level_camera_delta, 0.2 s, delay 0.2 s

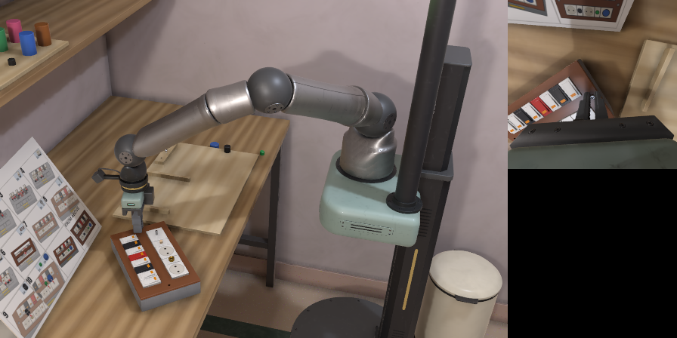R -272 939 1211, 0 100 0, 0 0 100, 7. Base. Camera 996, 1 53 85, 100 -2 0

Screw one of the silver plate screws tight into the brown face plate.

R501500499501504499515 B500500500
